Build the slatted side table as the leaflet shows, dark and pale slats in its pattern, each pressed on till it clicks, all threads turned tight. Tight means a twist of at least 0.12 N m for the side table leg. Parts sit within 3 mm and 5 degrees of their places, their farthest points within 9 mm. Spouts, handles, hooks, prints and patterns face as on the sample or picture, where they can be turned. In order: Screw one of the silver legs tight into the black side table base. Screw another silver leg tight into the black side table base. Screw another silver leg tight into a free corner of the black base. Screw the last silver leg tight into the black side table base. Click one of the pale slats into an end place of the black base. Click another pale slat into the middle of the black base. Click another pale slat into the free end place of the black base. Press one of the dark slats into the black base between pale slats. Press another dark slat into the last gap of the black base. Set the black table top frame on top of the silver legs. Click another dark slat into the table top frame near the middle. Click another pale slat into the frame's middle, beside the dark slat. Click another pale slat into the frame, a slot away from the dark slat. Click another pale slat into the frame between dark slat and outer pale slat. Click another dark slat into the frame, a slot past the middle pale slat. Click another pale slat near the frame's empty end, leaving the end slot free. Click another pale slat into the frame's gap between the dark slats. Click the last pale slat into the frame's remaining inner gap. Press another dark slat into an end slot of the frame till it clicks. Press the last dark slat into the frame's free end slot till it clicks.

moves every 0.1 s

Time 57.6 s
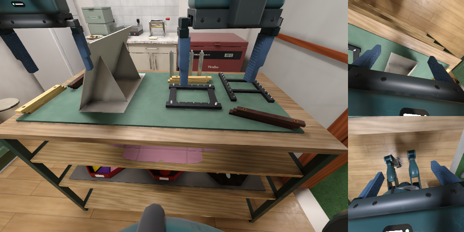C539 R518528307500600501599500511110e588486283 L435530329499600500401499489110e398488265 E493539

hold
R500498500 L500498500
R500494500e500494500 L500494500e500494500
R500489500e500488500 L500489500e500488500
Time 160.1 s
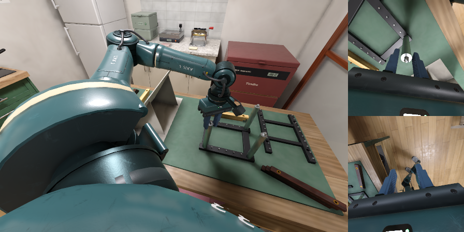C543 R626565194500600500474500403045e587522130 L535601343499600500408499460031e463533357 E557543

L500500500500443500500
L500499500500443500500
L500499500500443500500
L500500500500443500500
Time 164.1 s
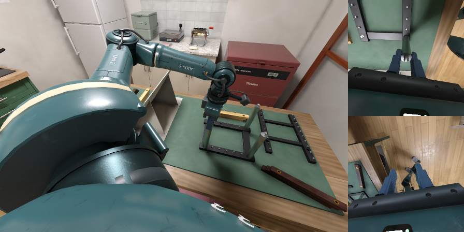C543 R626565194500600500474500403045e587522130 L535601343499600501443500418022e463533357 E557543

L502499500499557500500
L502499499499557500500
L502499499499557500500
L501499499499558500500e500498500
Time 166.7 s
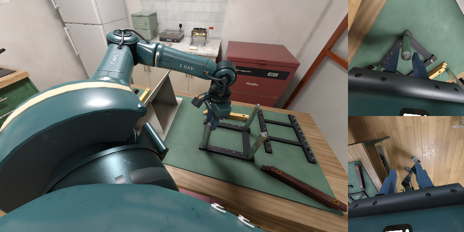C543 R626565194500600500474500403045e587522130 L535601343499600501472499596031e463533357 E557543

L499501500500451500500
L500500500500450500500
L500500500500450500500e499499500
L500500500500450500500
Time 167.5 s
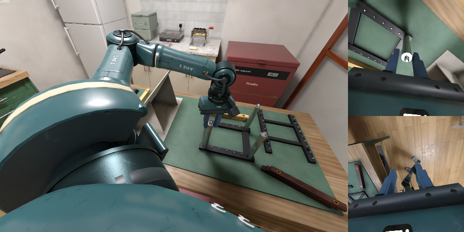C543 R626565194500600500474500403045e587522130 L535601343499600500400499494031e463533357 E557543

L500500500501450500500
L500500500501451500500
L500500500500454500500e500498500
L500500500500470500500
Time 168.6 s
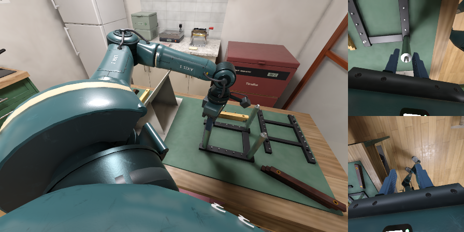C543 R626565194500600500474500403045e587522130 L535602343499600501442500419031e464533357 E557543

hold
hold
hold
L500500500500502500469
L500500500500507500500
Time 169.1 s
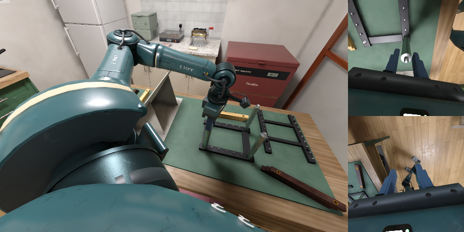C543 R626565194500600500474500403045e587522130 L535602343499600501441500419026e464533357 E557543

L500500500500523500500
L500500501500539500500
L500500501500547500500
L501500501500548500500e499499500
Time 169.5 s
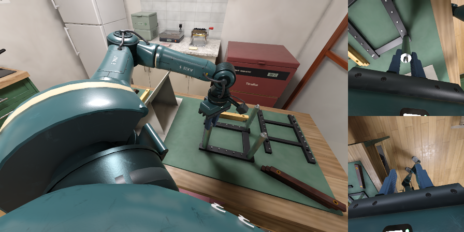C543 R626565194500600500474500403045e587522130 L535602343499600501411500455022e463533357 E557543

L501500501499549500500
L501500501499549500500
L501500501500549500500
L501500501500548500500e499498500
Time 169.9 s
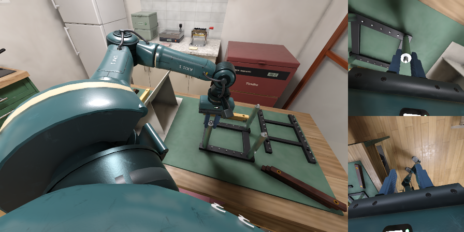C543 R626565194500600500474500403045e587522130 L535602343499600501403499524022e463533357 E557543

L501500501500541500500
L502500501500532500500
L502500501500525500500
L502500500500521500500
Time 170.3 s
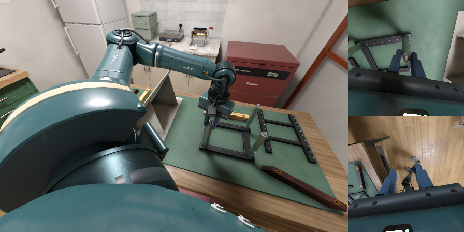C543 R626564194500600500474500403045e587522130 L535601343499600501425499566023e463532357 E557543

L501500500500517499500
L501500500500512499500
L501500499500507500500
hold
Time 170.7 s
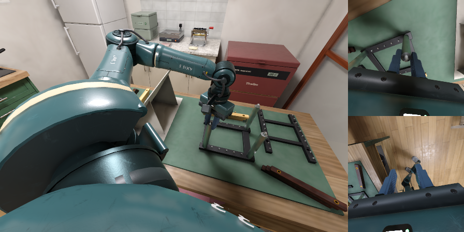C543 R626564194500600500474500403045e587522130 L535601343499600501438499578022e463533357 E557543

hold
L500500499500501500514
hold
L500500500
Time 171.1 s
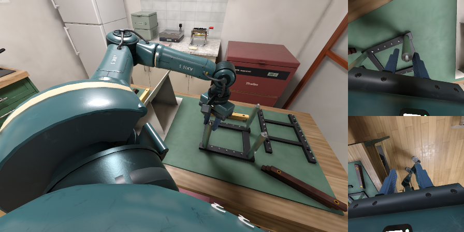C543 R626565194500600500474500403045e587522130 L535601343499600501438499579032e463533357 E557543

hold
hold
hold
L500484501500499500510
L499469503500496500500e496488498
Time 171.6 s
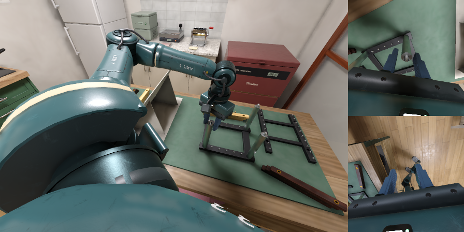C543 R626565194500600500474500403045e587522130 L535599343499600501438499579040e463532357 E557543

L493461512500482500500
L487463523500467500500
L484471531499456500500
L483481534500452500500
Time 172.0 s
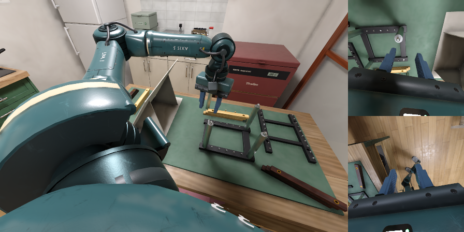C543 R626564194500600500474500403045e587522130 L531584352500600501411499547046e456529355 E557543

L482487534500451501500
L482487535500450501500
L482487535500450500500
L482488535501450500500
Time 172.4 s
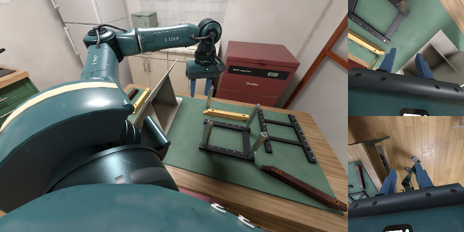C543 R626564194500600500474500403045e587522130 L523578366499600500403499476046e450531354 E557543

L482488535501450500500e492498497
L482488535500450501500
L482488534500450500500
L482488534500450500500
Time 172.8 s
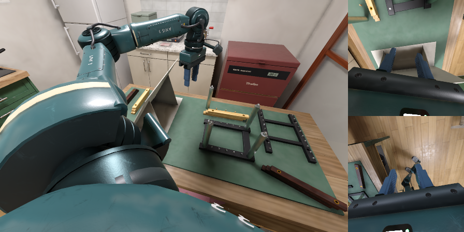C543 R626564194500600500474500403045e587522130 L516573381499600500444499417046e448531353 E557543

L482488535501451500500
L482488535500450501500
L483489534500451501500
L483489534501451501500e507492501
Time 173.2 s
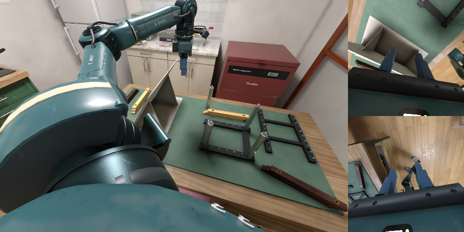C543 R626564194500600500474500403045e587522130 L508568396499600499513499401046e449530354 E557543

L482492535501450501500e510490502
L482495535501450500500
L483499534501451500500
L482500535501450500500
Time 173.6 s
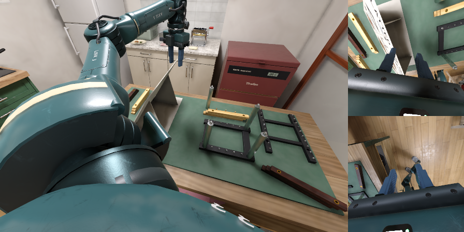C543 R626564194500600500474500403045e587522130 L501566410499600499576501435046e454527355 E557543

L482501535500451501500
L483501533500453501500
L487504526501462500500
L491507519501473500500
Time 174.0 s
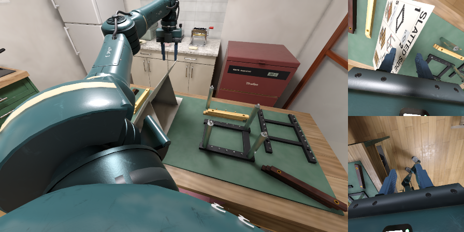C543 R626564194500600500474500403045e587522130 L494567423499600499600501495046e465525356 E557543

L495505510501486500500
hold
L500500501
hold
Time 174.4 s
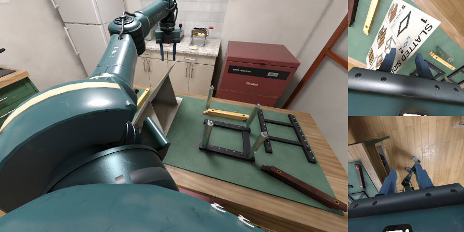C543 R626564194500600500474500403045e587522130 L493568426499600500600501508046e468525356 E557543

hold
hold
hold
B500500496
B500500483
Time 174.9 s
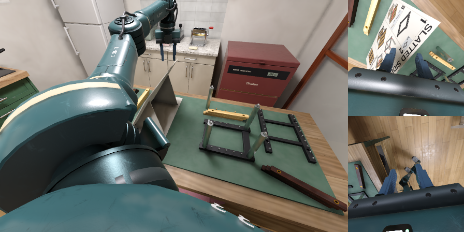C543 R626564194500600500474500403045e587522130 L493568426499600500600501508046e468525356 E557543

B501500464
B501499448
B501499438
B501499436
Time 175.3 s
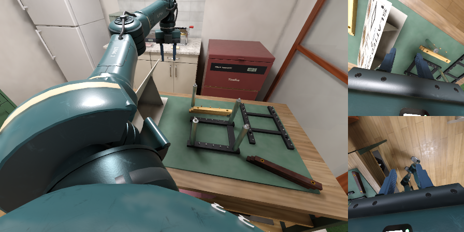C543 R626565194500600500474500403045e587522130 L493568426499600500600501508046e468525356 E557543

B501500439
B501500449
B500500465
B500499483
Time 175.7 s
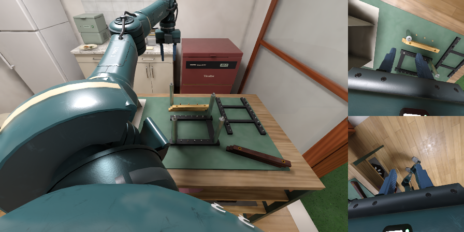C543 R626565194500600500474500403045e587522130 L493568426498600500600502508046e468525356 E557543

L499500500
hold
hold
hold
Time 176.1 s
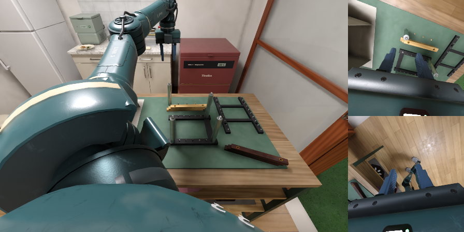C543 R626564194500600500474500403045e587522130 L493568426498600500600502508046e468525356 E557543

hold
L501514500
L502530500
L501544500
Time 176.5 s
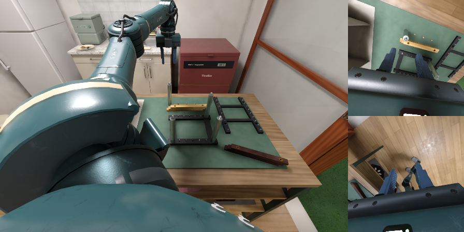C543 R626564194500600500474500403045e587522130 L493574426499600500600501508046e466528357 E557543

L500549500
L500543500
L500531500
L500516500
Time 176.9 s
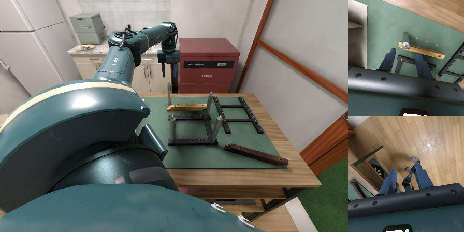C543 R626564194500600500474500403045e587522130 L493591426498600500600502507046e464534357 E557543

L500506500
hold
hold
L499512500500500500489
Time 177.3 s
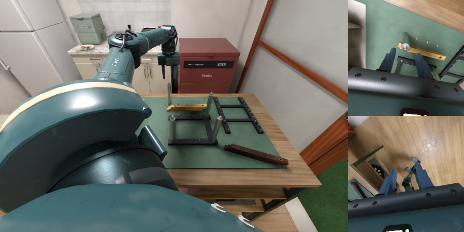C543 R626564194500600500474500403045e587522130 L493593426499600500600501507046e464535357 E557543

L499524500
L499530501
L500525501
L500515500
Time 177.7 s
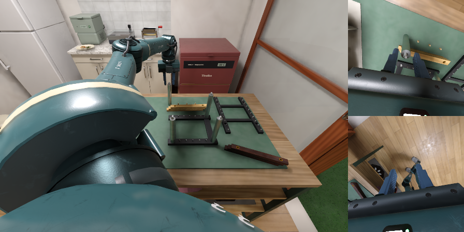C543 R626564194500600500474500403045e587522130 L493604426498600500600502507035e465539357 E557543

hold
hold
hold
L500500500500500500465
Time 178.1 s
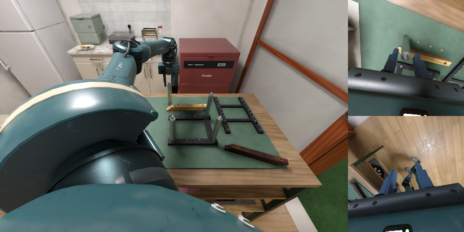C543 R626564194500600500474500403045e587522130 L493605426499600500600501507035e465539357 E557543

hold
hold
hold
hold
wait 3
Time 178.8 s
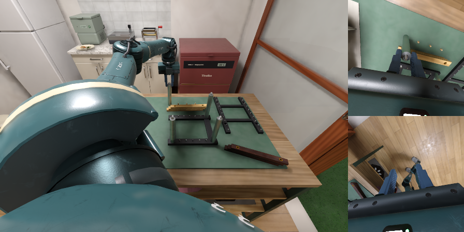C543 R626564194500600500474500403045e587522130 L493605426499600500600501507022e465539357 E557543

L500486500
L500472499500498500500
L501466494500492500500
L502472487500483500500
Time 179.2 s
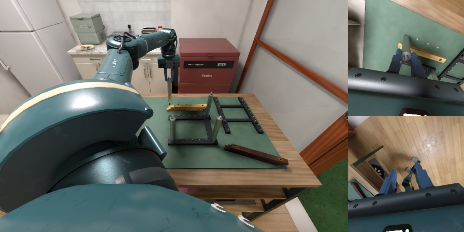C543 R626564194500600500474500403045e587522130 L493596425499600500599501512022e462536357 E557543

L503483479500470500500
L504494473499460500500
L505499468499454500500
L505500467499452500500
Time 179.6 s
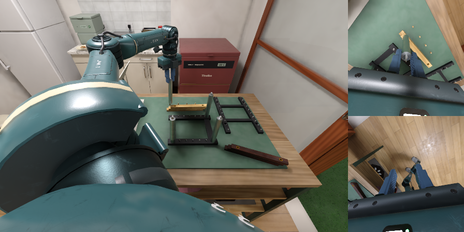C543 R626564194500600500474500403045e587522130 L495591413498600500574501567022e450535354 E557543

L505500466499451500500
L505500467499452500500
L505501467500452500500
L505502469500454500500
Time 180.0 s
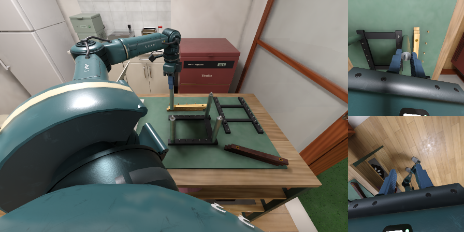C543 R626564194500600500474500403045e587522130 L497592399498600501514499599022e441538351 E557543

L504504475499463500500
L503506483499474500500
L502504491499486500500
hold
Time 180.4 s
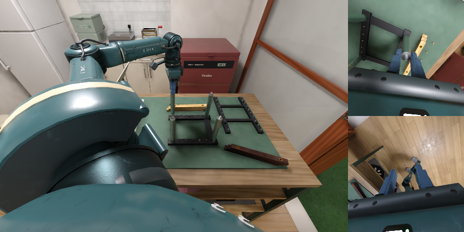C543 R626564194500600500474500403045e587522130 L498593393498600500482500598022e437539349 E557543

hold
L500500501
hold
L500503501
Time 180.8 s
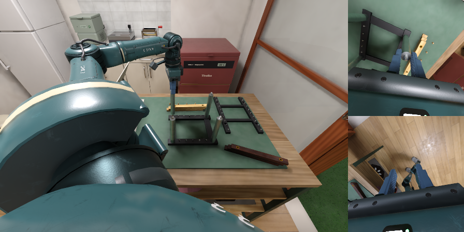C543 R626564194500600500474500403045e587522130 L498593393498600500482500598022e437539349 E557543

L500506501
L500508501
L500508501
L500508500
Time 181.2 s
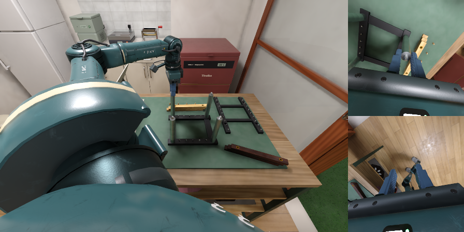C543 R626564194500600500474500403045e587522130 L498596393498600500482500598022e438539350 E557543

L500508500
L499508499
L499510499
L498510500
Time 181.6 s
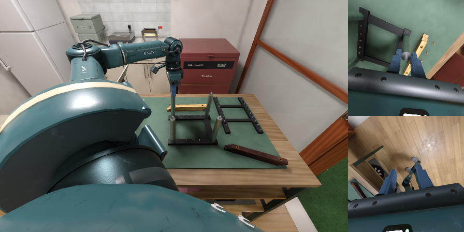C542 R626565194500600500474500403045e587522131 L498597394499600501482499598022e438539350 E557543

hold
hold
L497505500
L497501500
L498496500
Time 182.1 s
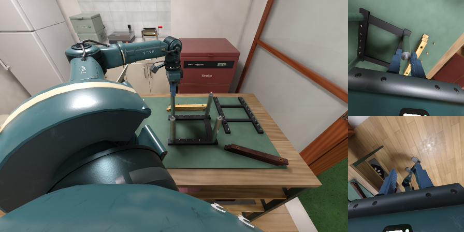C543 R626564194500600500474500403045e587522130 L498597393499600500482500598022e437539349 E557543

L499493500
L500493500
hold
L500499500
hold
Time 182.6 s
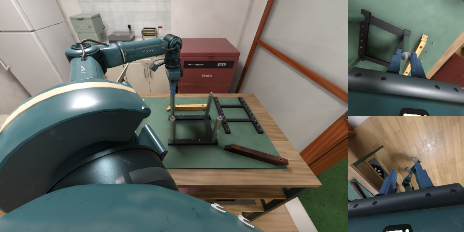C543 R626564194500600500474500403045e587522130 L497595393498600500482500598022e438539349 E557543

hold
hold
L501501500
L501504500
L501507499
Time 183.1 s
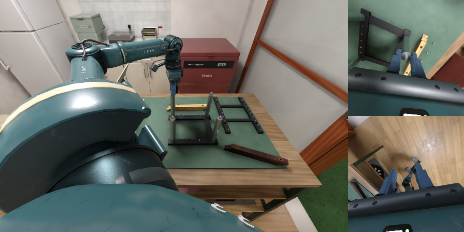C543 R626564194500600500474500403045e587522130 L498596393498600500482500598022e438539350 E557543

L500508499
L500507500
L499506500
L500505500
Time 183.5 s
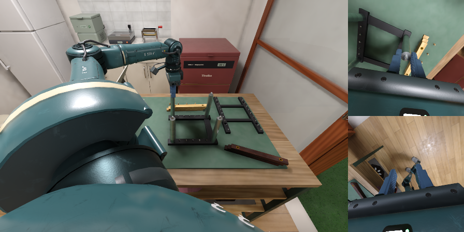C543 R626564194500600500474500403045e587522130 L497599393498600500482500598022e438539350 E557543

L500503499
hold
hold
L501502500500514500500
L501502500500529500500
